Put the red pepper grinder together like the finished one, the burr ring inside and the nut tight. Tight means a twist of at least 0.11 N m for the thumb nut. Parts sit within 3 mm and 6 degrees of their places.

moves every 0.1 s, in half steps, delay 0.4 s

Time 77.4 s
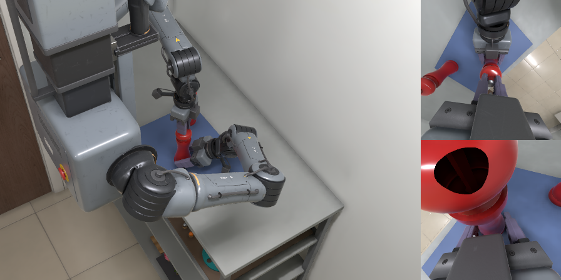C551 R502886537427564523530500595058e557803454 L504849536500600500449500414017e469751593

L500500500500618500500e503484492
L500500500500618500500
L500500500500618500500e502478489
L500500500500618500500
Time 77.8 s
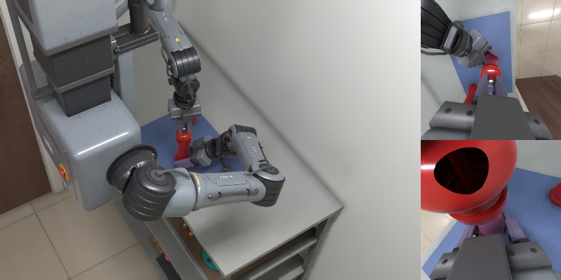C551 R502886537427564523530500595058e557802454 L504849536500600500401500486017e469747592

L500500500500618500500
L500500500500618500500e505480489
L500500500500618500500
L500500500500618500500
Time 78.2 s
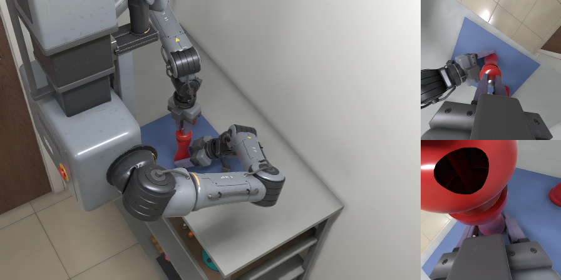C551 R502886537427564523530500595058e557803454 L504849536500600500427500569017e470743591

L500500500500620500500e502482489
L500500500500620500500
L500500500500620500500e502478487
L500500500498620499500
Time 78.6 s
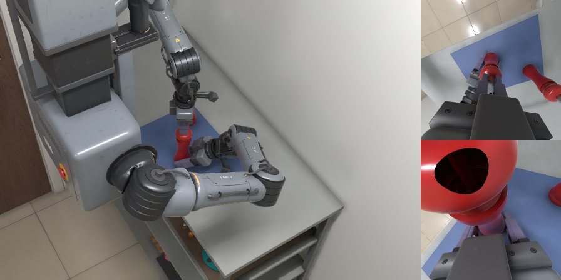C551 R502886537427564523530500595058e557802454 L504849536500600500508500600017e471739588

L500500500500620500500
L500500500500620500500e504478483
L500500500500620500500
L500500500500620500500
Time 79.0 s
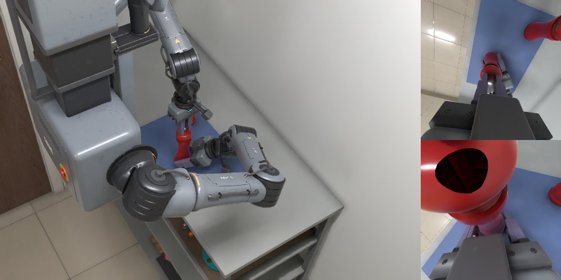C551 R502886537427564524531500595058e557803454 L504849536500600500583500556017e471735586

L500498500500620500500e504478483
L500498500500612500500
L500500500500570500500
L500500500500526500500
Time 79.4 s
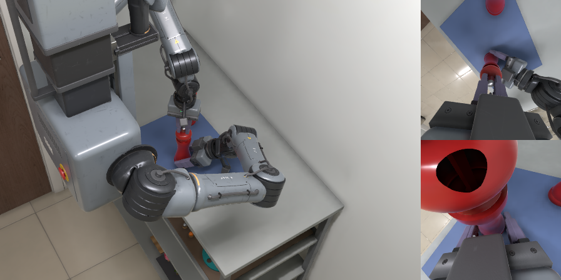C551 R502886537427564524531500595058e557803454 L504849536500600500595500470017e472731583

hold
hold
R500500500500498500511 L500500500500500500510
hold
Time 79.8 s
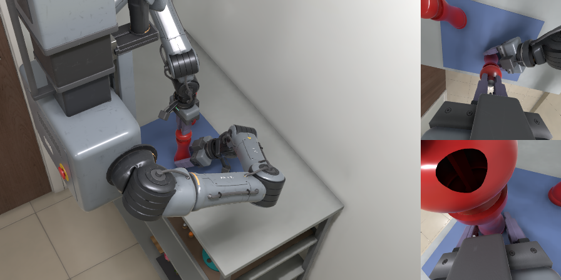C551 R502886537427564524530500595058e557803454 L504849536500600500558500419017e473727580

hold
hold
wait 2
R501498498500500500515 L500496500500500500520
R513484495 L500476500
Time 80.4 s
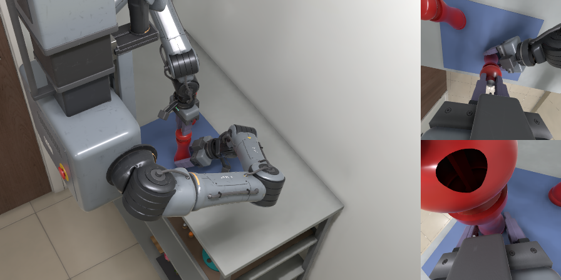C551 R502886537427564523530500595064e557802454 L504849536500600500558500418027e473727580

R531468490 L500452500
R549450485 L502430501
R558436482 L502420501e451446493
R561432481 L500432500
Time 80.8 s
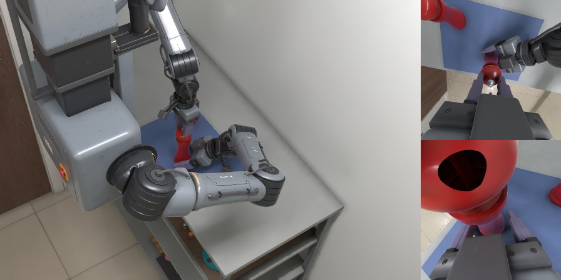C551 R502886537427564523530500596083e557802454 L504849536500600500558500418041e472727580

R557438481 L500454500
R543452486 L500474500
R528468490 L500488500
R515484496
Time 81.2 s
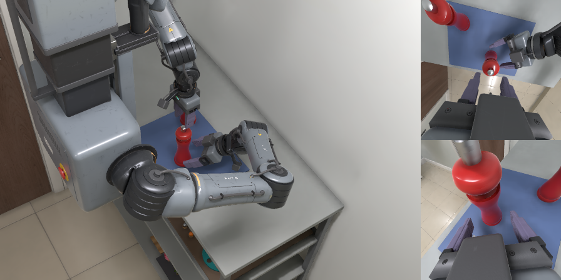C551 R512875534427564523530499595084e562796449 L504835536500600500558500418047e464718580

R507492497
hold
R500500500 L500500500
hold
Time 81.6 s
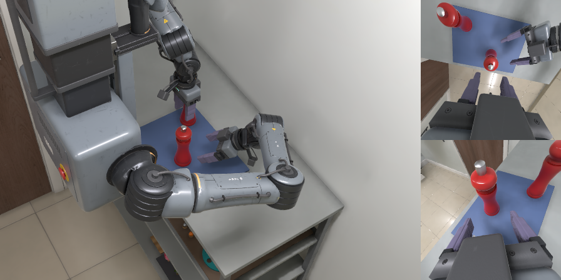C551 R521865530427564523530499595084e566788444 L504828536500600500558500418047e460714579

hold
hold
hold
hold
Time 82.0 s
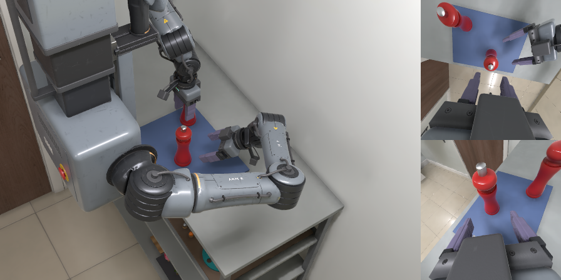C551 R522864530427564523530499595084e566788443 L504828536500600500558500418047e460714579

hold
hold
hold
hold
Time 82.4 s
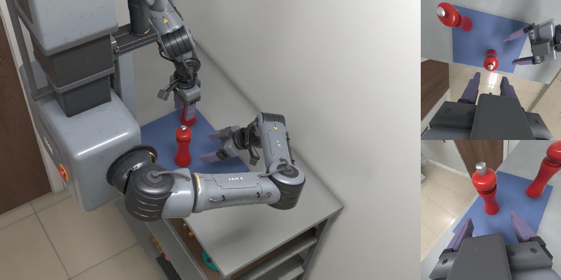C551 R522864530427564523530500595084e566788444 L504827536500600500558500418047e460714579

hold
hold
hold
hold
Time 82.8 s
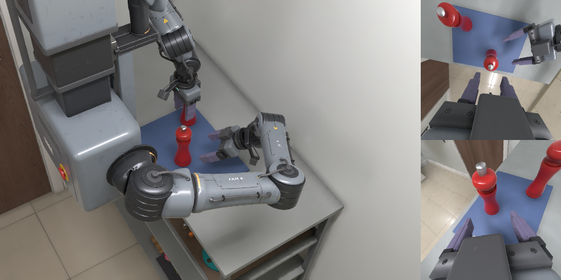C551 R522864530427564523530500595084e566788444 L504827536500600500558500418047e460714579

done
